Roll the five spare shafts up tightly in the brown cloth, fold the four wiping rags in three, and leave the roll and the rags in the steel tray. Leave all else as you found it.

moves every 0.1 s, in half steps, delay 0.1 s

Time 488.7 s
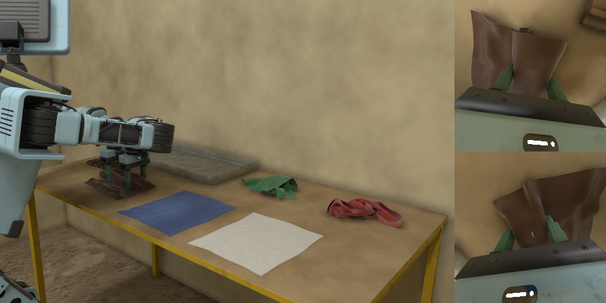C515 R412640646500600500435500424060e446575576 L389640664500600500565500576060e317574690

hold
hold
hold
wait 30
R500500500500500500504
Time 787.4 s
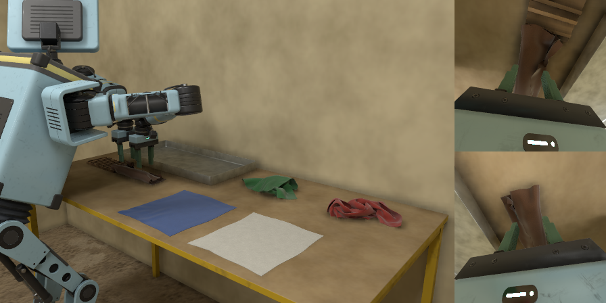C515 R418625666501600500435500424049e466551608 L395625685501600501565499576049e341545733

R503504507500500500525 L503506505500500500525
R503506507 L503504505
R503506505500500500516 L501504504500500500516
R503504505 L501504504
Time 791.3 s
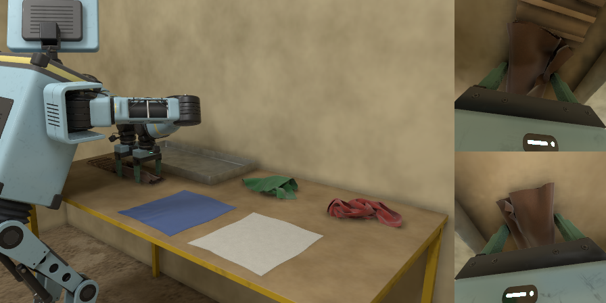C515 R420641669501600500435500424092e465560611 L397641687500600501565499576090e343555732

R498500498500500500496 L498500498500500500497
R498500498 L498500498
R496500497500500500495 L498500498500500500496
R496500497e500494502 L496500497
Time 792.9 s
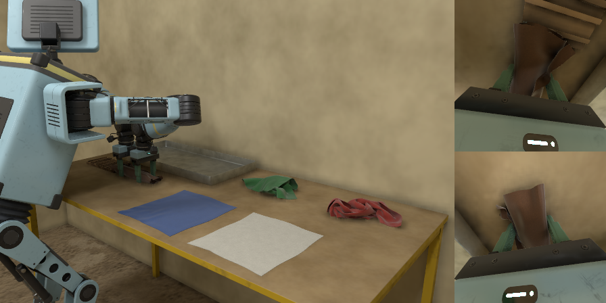C515 R418641666501600500435501424062e466560611 L395641685501600501565499576060e343555732

R496500497500500500494 L498500498500500500494
L498500498
R498500498500500502497 L498500498500500500497
hold
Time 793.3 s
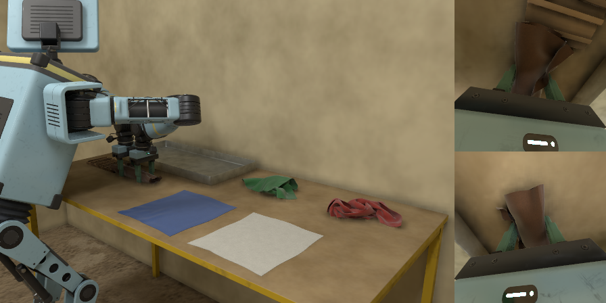C515 R417641666501600500435501424054e465560611 L395641684501600501565499576053e343555732

R500502500500500500500
R500502500500500500494 L498500500500500500494
hold
R500500498500500500494 L500500500500500500494
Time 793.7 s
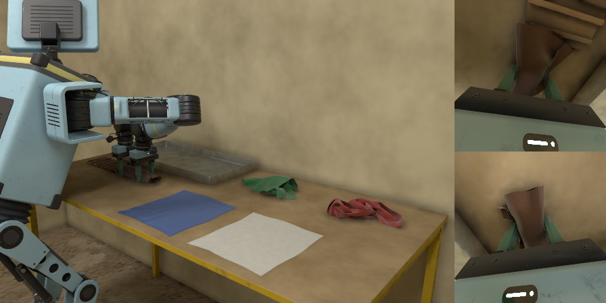C515 R417641666501600500435500424051e466560611 L395640684501600501565498576050e343555732

L500502500
R500502500500500500494 L500502500500500502494
hold
R500504498500500500494
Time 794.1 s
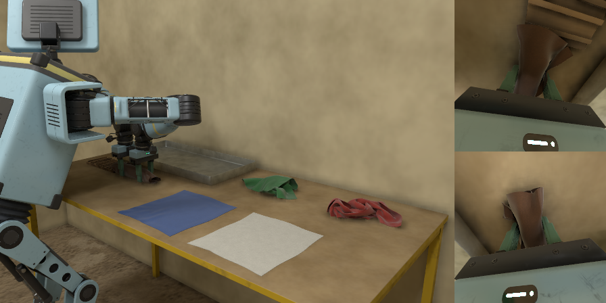C515 R417640666501600500435500424044e466560611 L395640684501600501565499576044e343554732

L498504500498500500494
R500504498500500500494
R500504500498500500504
R500506498 L500504500500500502494
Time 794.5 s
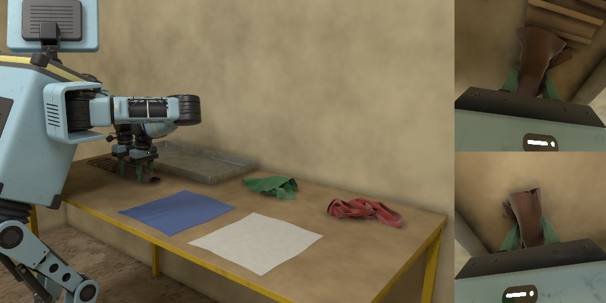C515 R417640666501600500435501424042e466560610 L395640684501600501565499576042e343554732

R500506498500500500504 L500504500500500502494
L498506498
R498506498498500500504 L498506498500500500504
R498506498498500502504 L498506500500500500504
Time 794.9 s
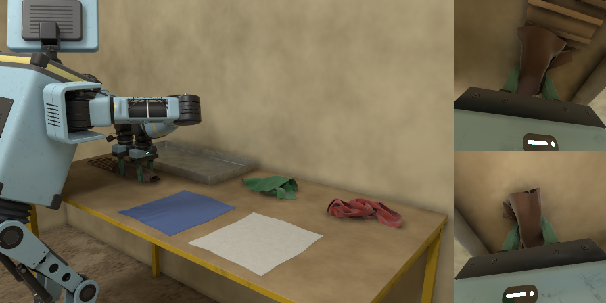C515 R417640666501600501435501424039e466560610 L395640684501600501565499576040e343554732

hold
L498506498500500500504
hold
R499506496498500500504
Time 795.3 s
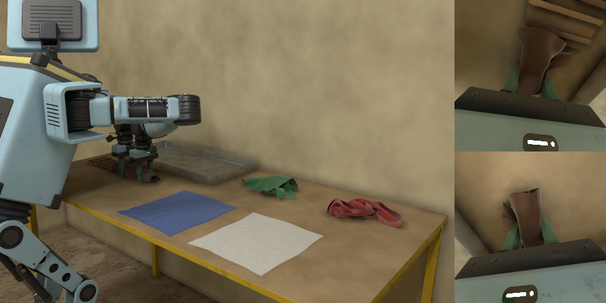C515 R417640666501600501435501424038e466560610 L395640684501600501565499576038e343554732

hold
hold
hold
L498504500
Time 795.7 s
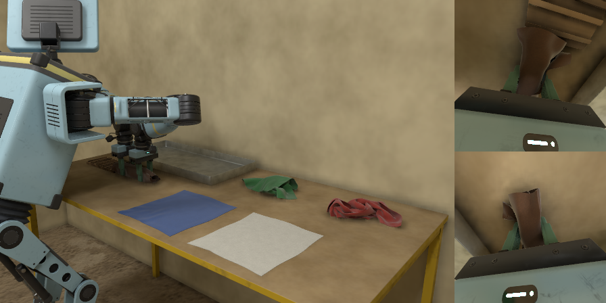C515 R417640666502600501435502424038e466560610 L395640684501600501565498576038e343554732

R498506498
R498502498 L498502498
R498500498498500502504 L498500498
R500500498 L500498498498500502504
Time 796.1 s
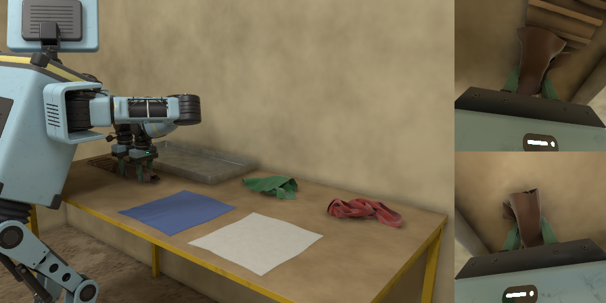C515 R417640666501600501435501424037e466560611 L395640684501600501565498576038e343554732

R500498498 L500498500
R500496498500500502504 L500496500
R500496500 L500494500
R500494500 L500494500500500502504
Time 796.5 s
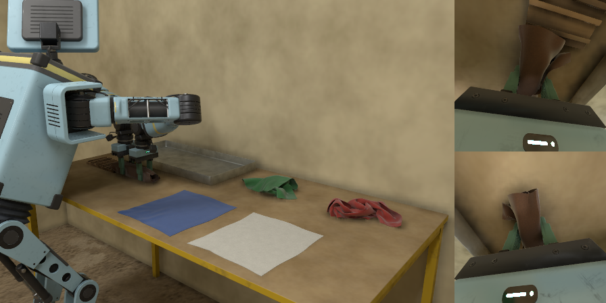C515 R417639665500600500435500424036e466559610 L395639684501600500566499576037e343554732

R500494500 L500494500
R500494500 L500494500
hold
hold
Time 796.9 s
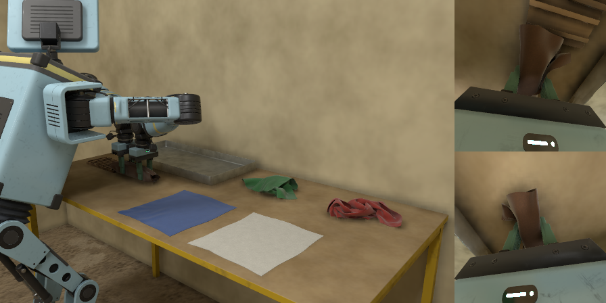C515 R417638665500600500435500424036e466559610 L395638684500600500566500575036e343553732

hold
R500494500 L500494500
R500490500 L500490500
R500486500 L500486500500500500504
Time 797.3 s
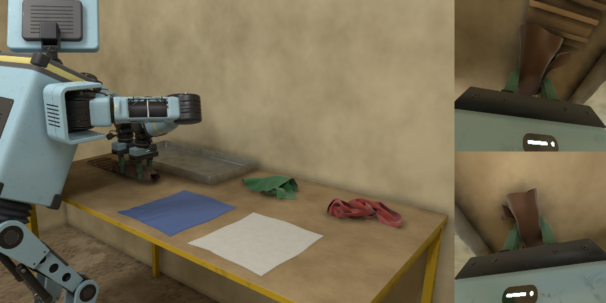C515 R417638665500600500435500424036e466559610 L395637684500600500566500575036e343553732

R500482500 L498482500
R500478500 L500480500
R500476500 L500476500
R500478500 L500474500
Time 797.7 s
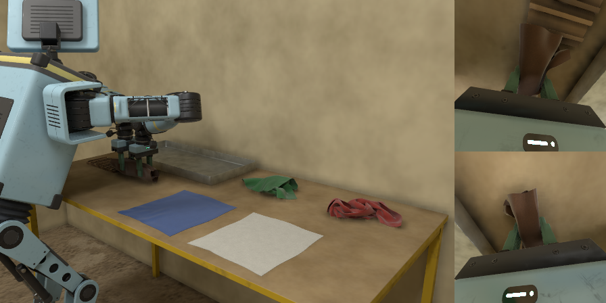C515 R417634665500600500435500424036e466557609 L395634684500600500566500575036e342552733

R498478500 L498476500e496480501
R500478500e500482500 L498478500e498482498
R500478500 L500478500e496484501
R500478500 L500478500e496488501
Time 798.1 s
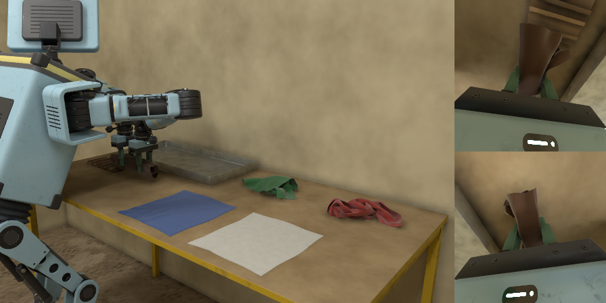C515 R417630666500600500435500424036e466554609 L395629684500600500566500575036e341548733

R500480500500502500500 L500480500e496488501
R500484498 L500484498
R500490498 L500490498
R500494500 L500492500
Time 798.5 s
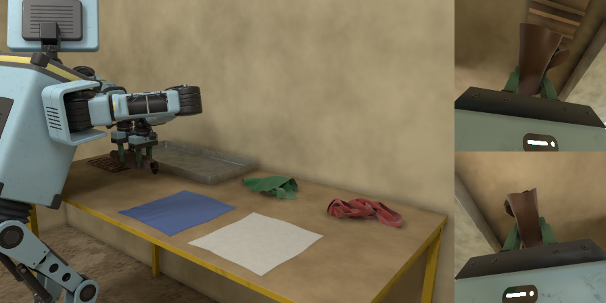C515 R417626665500600500435500424036e466552608 L395626684500600500566500575036e341546733

hold
hold
hold
R500498502 L500498502
R501498506 L501498506
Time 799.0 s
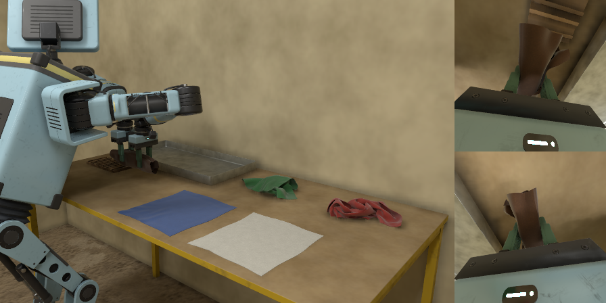C515 R417625665500600500435500424036e466551608 L395625684500600500566500575036e341546733

R502498512 L501498510
R502500516 L502498516
R503500521 L503498523
R504498525 L502498527
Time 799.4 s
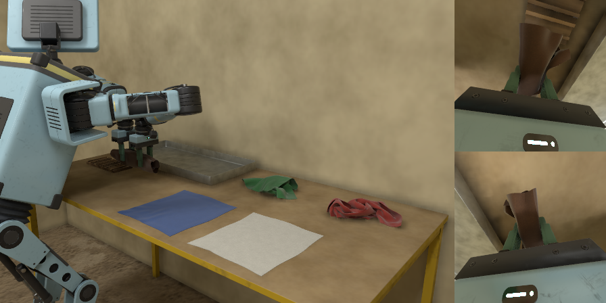C515 R417626668500600500435500424036e466552610 L395625686500600500566500575036e340546734

R506498531 L504498531
R507498533 L505498533500498500500
R507498533 L505498535
R505498533 L505498535
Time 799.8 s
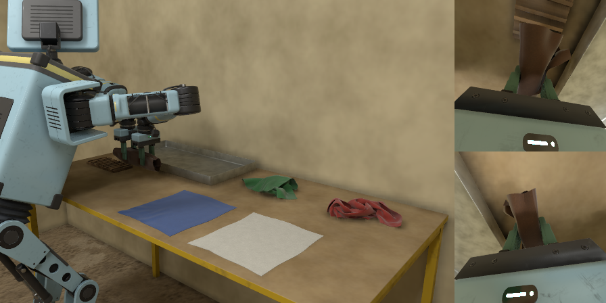C515 R419626674500600500435500424036e464552614 L396625693500600500565500576036e337547736

R507498533 L505498535
R507498533 L505498535e489496506
R507498533 L505498535e489496506
R505498533 L503498535e489498506
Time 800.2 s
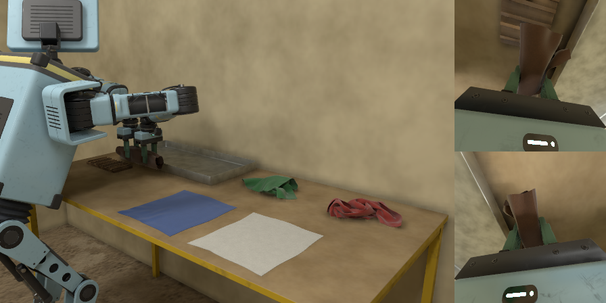C515 R420625682499600500435500424036e462553619 L397625700500600500565500576036e334547738

R505498533 L503496535e489500506
R507498533 L505496537e489500506
R507500533 L505498535e489502506
R507500533 L505498535e491500505
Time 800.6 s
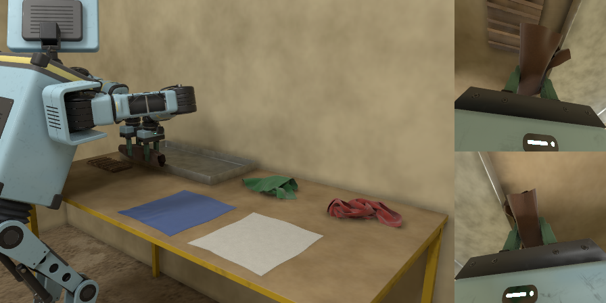C515 R421625689499600500435500424036e460553624 L398625707500600500565500576036e332547739

R507498533 L505498535
R507498533 L503498535
R507498533 L503498537
R509498534e484496524 L505498537
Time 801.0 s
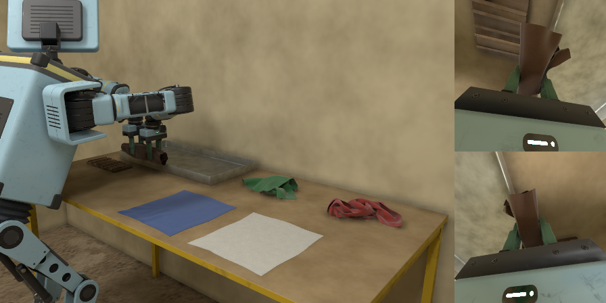C515 R422626697499600500435499424036e457554629 L400625715500600500565500576036e330548740

R509498534 L505498535
R509498534 L503496535
R507498533 L503496535
R510498532 L503498535
